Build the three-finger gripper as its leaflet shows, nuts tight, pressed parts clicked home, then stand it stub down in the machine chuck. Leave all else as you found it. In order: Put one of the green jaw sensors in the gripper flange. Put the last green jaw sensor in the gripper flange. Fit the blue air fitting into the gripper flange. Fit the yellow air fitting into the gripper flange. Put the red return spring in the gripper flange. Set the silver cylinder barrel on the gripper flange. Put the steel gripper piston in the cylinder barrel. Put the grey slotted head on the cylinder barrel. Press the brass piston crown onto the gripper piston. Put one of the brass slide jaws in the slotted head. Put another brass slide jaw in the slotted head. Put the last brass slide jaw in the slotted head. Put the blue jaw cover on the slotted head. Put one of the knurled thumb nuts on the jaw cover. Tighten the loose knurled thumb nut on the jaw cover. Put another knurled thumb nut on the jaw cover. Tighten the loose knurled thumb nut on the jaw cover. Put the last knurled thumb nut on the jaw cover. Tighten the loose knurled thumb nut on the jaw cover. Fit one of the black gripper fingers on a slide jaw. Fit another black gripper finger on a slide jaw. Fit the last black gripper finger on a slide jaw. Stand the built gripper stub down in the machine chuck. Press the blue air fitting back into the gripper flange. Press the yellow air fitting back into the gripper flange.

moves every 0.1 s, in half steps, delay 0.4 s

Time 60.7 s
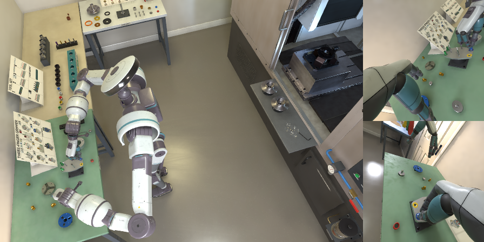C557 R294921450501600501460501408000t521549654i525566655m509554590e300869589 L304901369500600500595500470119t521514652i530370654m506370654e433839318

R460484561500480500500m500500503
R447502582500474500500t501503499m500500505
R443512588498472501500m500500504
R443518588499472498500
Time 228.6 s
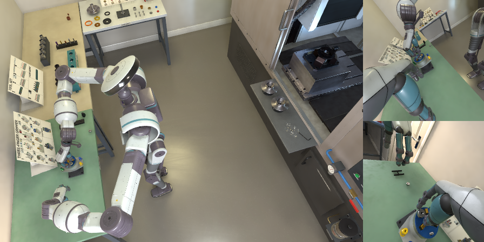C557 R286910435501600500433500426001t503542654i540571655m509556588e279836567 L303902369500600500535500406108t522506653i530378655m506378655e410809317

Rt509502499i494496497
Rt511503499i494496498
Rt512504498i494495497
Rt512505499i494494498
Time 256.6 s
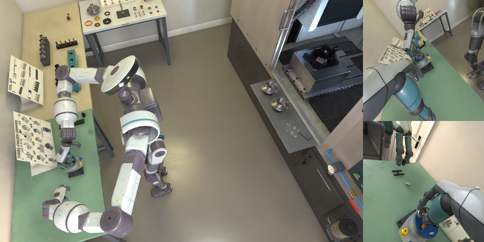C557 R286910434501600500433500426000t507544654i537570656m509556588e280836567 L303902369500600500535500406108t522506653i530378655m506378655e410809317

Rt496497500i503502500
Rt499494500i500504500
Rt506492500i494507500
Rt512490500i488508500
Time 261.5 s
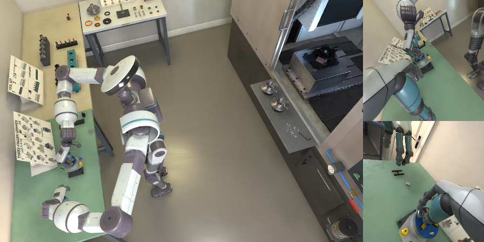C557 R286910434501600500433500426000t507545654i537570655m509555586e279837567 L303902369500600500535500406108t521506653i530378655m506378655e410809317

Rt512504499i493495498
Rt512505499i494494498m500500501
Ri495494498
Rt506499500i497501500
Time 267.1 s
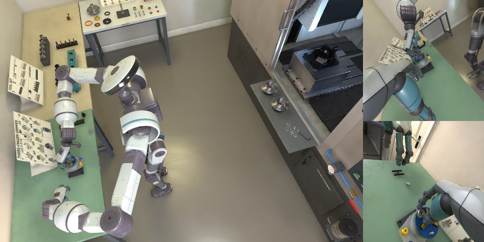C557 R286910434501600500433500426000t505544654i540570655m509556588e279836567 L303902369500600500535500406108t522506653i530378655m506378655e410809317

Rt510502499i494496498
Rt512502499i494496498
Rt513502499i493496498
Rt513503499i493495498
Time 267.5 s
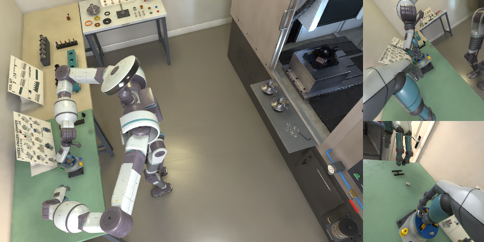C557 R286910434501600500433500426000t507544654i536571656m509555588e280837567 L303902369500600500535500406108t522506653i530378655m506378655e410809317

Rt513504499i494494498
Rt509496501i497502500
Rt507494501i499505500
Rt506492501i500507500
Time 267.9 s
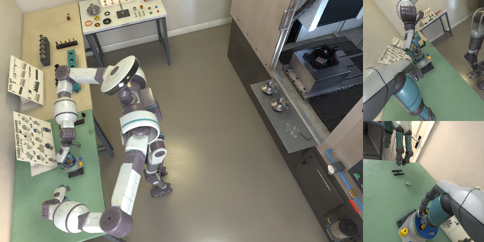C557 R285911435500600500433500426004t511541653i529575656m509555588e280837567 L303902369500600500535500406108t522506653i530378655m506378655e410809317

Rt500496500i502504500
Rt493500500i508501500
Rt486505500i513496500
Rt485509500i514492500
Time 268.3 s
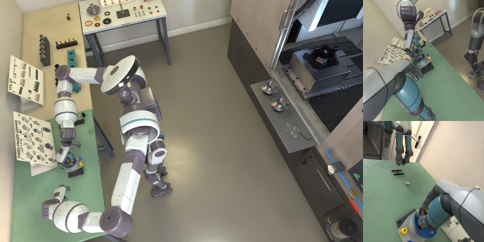C557 R285910435500600500433500426011t519536654i524578655m509555588e280836567 L303902369500600500535500406108t521506653i530378655m506378655e410809317

Rt490509499i509491499
Rt498509499i502491499
Rt505509499i496491498
Rt507509500i494491498
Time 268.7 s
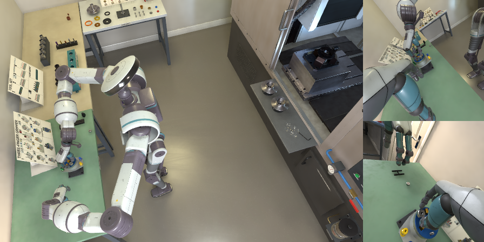C557 R286910434501600500433500426011t510536654i535578656m509555588e280837567 L303902369500600500535500406108t521506653i530378655m506378655e410809317

Rt507504500i495494498
Rt507503500i496495498
Rt508502500i495496498
Rt510502499i495496498
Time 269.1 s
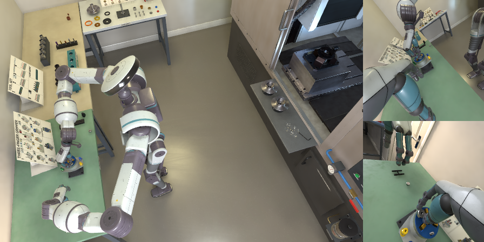C557 R286910434501600500433500426000t506546654i539569655m509555588e280837567 L303902369500600500535500406108t522506653i530378655m506378655e410809317

Rt511502499i493496498
Rt512502499i493496498
Rt513502499i493495497
Rt513503500i494495498
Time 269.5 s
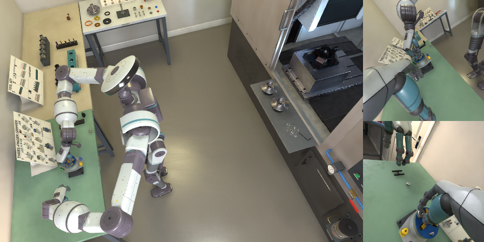C557 R286910434500600500433500426000t507545654i536571655m509555588e279837567 L303902369500600500535500406108t522506653i530378655m506378655e410809317

Rt512503499
Rt508494501i498504500
Rt506491501i499507500
Rt505491501i501507500
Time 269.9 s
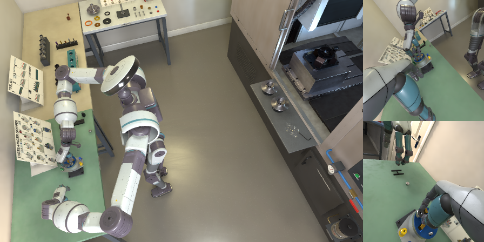C557 R285911435500600500433500426002t513542653i527574655m509555588e280836567 L303902369500600500535500406108t521506653i530378655m506378655e410809317

Rt497496501i505504501
Rt489502500i512498500
Rt484508500i514493500
Rt487510500i512491500
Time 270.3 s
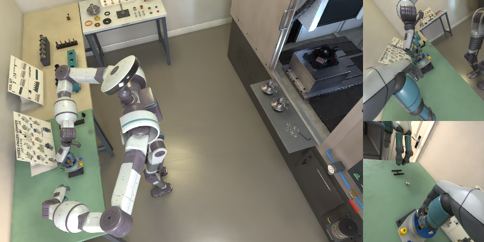C557 R286910435500600500433500426011t519535654i524578655m509555588e280836567 L303902369500600500535500406108t522506653i530378655m506378655e410809317

Rt495509500i505492500
Rt502509500i498491499
Rt507509499i494491498
Rt509507500
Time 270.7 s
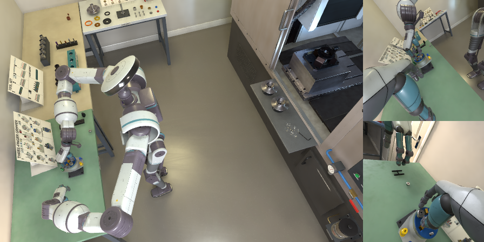C557 R286910434501600500433500426008t507537654i538576655m509555588e280837567 L303902369500600500535500406108t522506653i530378655m506378655e410809317

Rt507504500i496494498
Rt508503500i496495498
Rt508502499i494496497
Rt510502499i493496498
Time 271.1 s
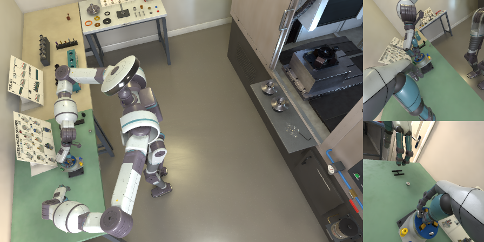C557 R286910434501600500433500426000t507546654i538570655m509555588e279836567 L303902369500600500535500406108t522506653i530378655m506378655e410809317

Rt511502499i493496498
Rt512502499i494495498
Rt513503499i494495498
Rt512503499i495495498
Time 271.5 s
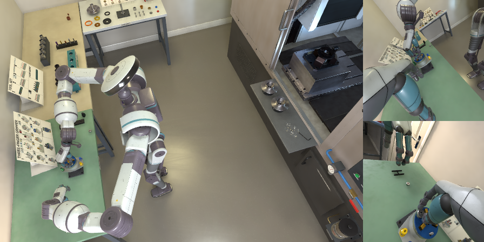C557 R285910434500600500433500426000t509544654i535572655m509555588e280837567 L303902369500600500535500406108t522506653i530378655m506378655e410809317

Rt508494501i496503500
Rt507492501i499506500
Rt506491501i500507500
Rt500496500i504505500
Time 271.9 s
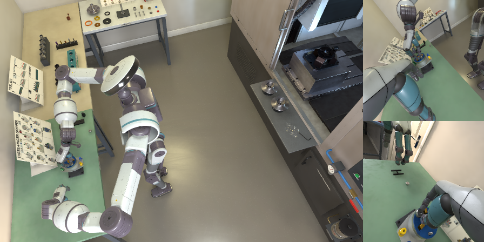C557 R285911435500600500433500426002t514542653i526574655m509555588e280836567 L303902369500600500535500406108t521506653i530378655m506378655e410809317

Rt491500500i509500500
Rt485506500i514495500
Rt485509500i514491500
Rt492509500i508491500
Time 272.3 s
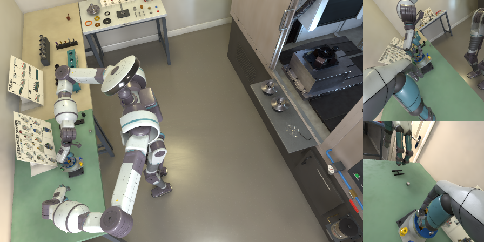C557 R286910435500600500433500426014t520534654i524580655m509555588e280837567 L304902369500600500535500406108t522506653i530378655m506378655e410809317

Rt499509500i500491499
Rt506509499i495491498
Rt508509499i494492498
Rt507504500i495494499
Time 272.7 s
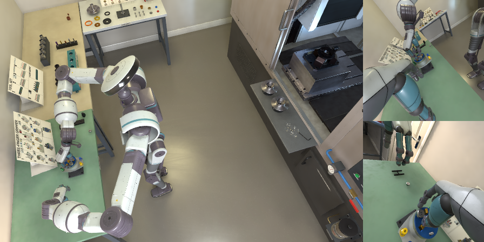C557 R286910434501600500433500426008t507538654i538576655m509555588e279836567 L303902369500600500535500406108t522506653i530378655m506378655e410809317

Rt507503500i496495498
Rt507502500i495495498
Rt508502500i495495498
Rt509502500i495495498
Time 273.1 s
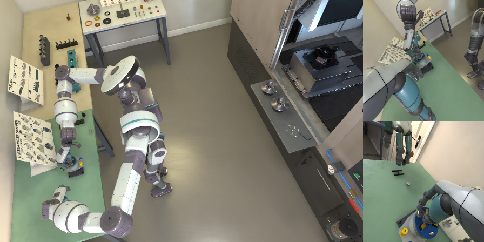C557 R286910434501600500433500426000t507546654i538570655m509555588e279837567 L303902369500600500535500406108t522506653i530378655m506378655e410809317

Rt509502499i495495497
Rt510502499i495495497
Rt510502499
Ri497495498
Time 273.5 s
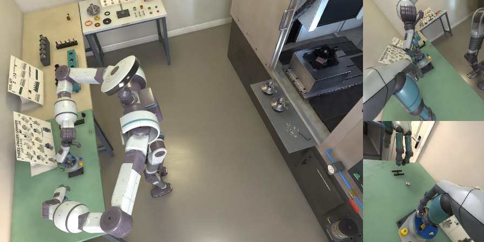C557 R285910434500600500433500426000t508544654i535572656m509555588e280837567 L303902369500600500535500406108t522506653i530378655m506378655e410809317

Rt504494501i500503500
Rt502492501i502506500
Rt500493501i503505500
Rt496498500i505501500
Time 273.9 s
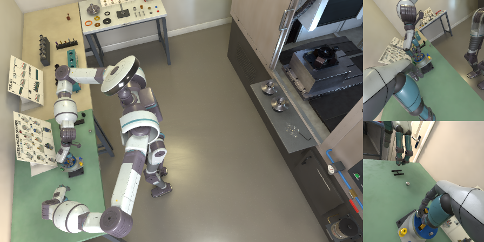C557 R285910435500600500433500426002t511542653i530574655m509555588e280837567 L303902369500600500535500406108t522506653i530378655m506378655e410809317

Rt492503500i508496500
Rt491507500i509493500
Rt493507500i506493500
Rt499507500i501493499
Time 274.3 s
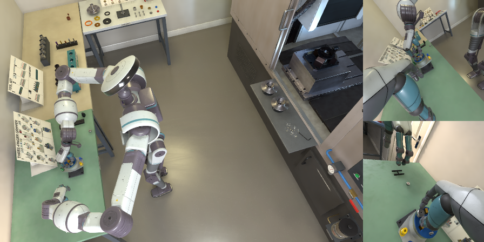C557 R286910435500600500433500426012t513535654i532579655m509555588e280837567 L303902369500600500535500406108t522506653i530378655m506378655e410809317

Rt504508500i496492499
Rt507509499i494491498
Rt507505500i495494499
Rt506503500
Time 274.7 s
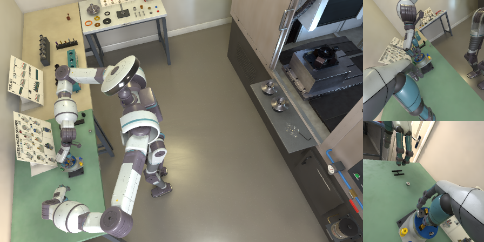C557 R286910434501600500433500426002t504541654i541572655m509555588e279836567 L303902369500600500535500406108t521506653i530378655m506378655e410809317

Ri496495498
Rt506503500
Rt507503500
Ri496495498
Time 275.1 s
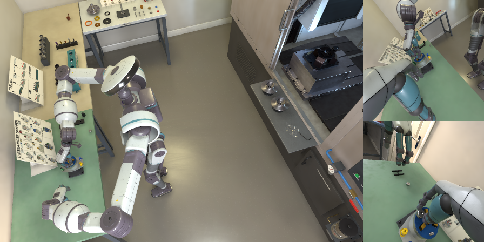C557 R286910434500600500433500426000t507545654i538570656m509555588e279836567 L303902369500600500535500406108t522506653i530378655m506378655e410809317

hold
Rt508503500
hold
Rt500497500i500500499
Rt498495500i502503499
Rt497494500i503503499
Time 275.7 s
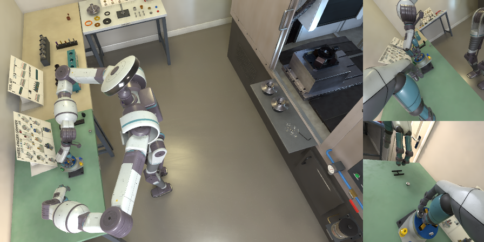C557 R285910434500600500433500426000t508545654i535572656m509555588e280836567 L303902369500600500535500406108t522506653i530378655m506378655e410809317

Rt497497500i503501500
Rt497500500i504499500
Rt496502500i504497500
Rt496503500i503497500
Rt499504500i500496500
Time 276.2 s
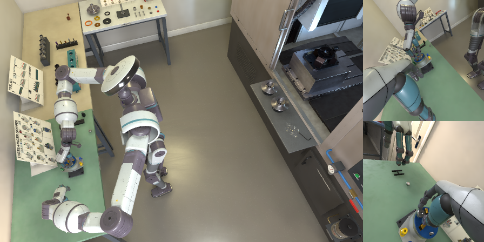C557 R286910435500600500433500426005t507540654i537575655m509555588e280837567 L303902369500600500535500406108t522506653i530378655m506378655e410809317

Rt503506500i496494499
Rt507508500i494492499
Rt509506500
hold
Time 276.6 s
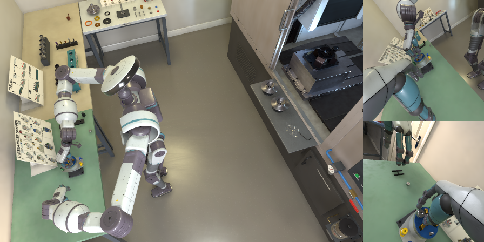C557 R286910434501600500433500426002t503542654i542572655m509555588e280836567 L303902369500600500535500406108t522506653i530378655m506378655e410809317

hold
Ri497494498
Rt506503500
hold
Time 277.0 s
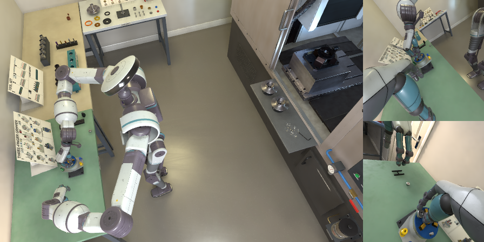C557 R286910434500600500433500426000t507546654i538570656m509555588e279836567 L303902369500600500535500406108t522506653i530378655m506378655e410809317

hold
Ri497494498
hold
Rt505505499i497493497
Rt502503500i499495498
Rt498498500i502500499
Rt496496501i503502500
Rt499494501i501504500
Rt505492500i495507500
Rt512490500i489508500
Rt514491500i486507500
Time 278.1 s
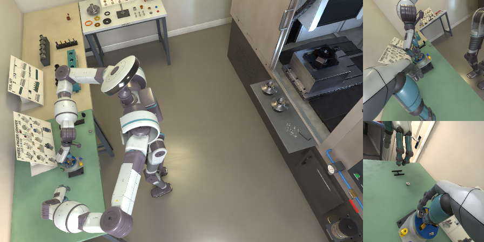C557 R286910434501600500433500426000t507545653i537571655m509555588e280837567 L303902369500600500535500406108t521506653i530378655m506378655e410809317

Rt498501500i501499500
Rt503500500i497502500m500499503
Rt505498499i496502499m500499505
Rt509497499
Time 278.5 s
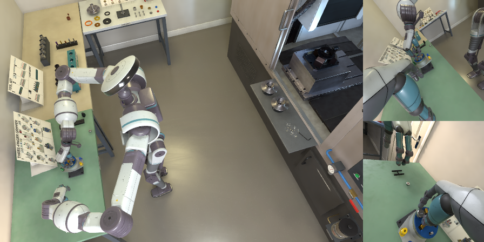C557 R286910435500600500433500426006t508540654i536576655m509555588e280836567 L303902369500600500535500406108t522506653i530378655m506378655e410809317

Ri496502500
Rt501500499i498501500
Rt500502500
Rt500506500i500497500
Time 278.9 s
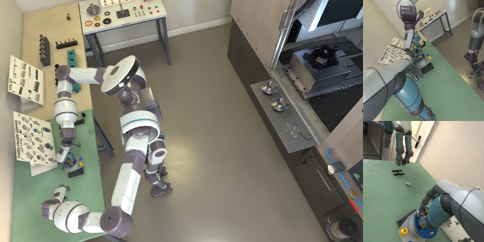C557 R286910435500600500433500426012t517535654i527581655m509554590e280836567 L303902369500600500535500406108t522506653i530378655m506378655e410809317

Rt500505500i500495500
Rt500500499
Rt500499499i500495500
Ri501495500
Ri501495500
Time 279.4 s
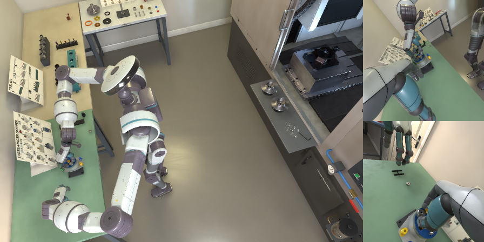C557 R286910435500600500433500426014t521534653i523583655m509554592e280837567 L303902369500600500535500406108t522506653i530378655m506378655e410809317

Ri500499500
Rt500505500i500496499m500500499
Rt501508499i501493498m500499496
Rt501508498
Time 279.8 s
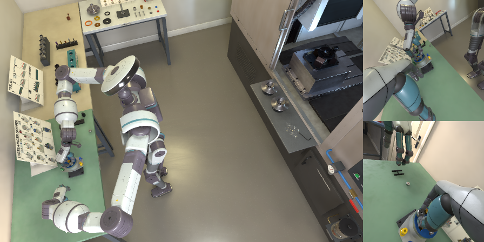C557 R286910435500600500433500426011t521534653i524577655m509554592e280837567 L303902369500600500535500406108t522506653i530378655m506378655e410809317

Rt501509498i501491497m500500496
Rt501509498i501490497m500500496
R500500500500508500500m500500496
R500500500500520500500t501509498m500500496
R502502499500530500500t501510498m500500496
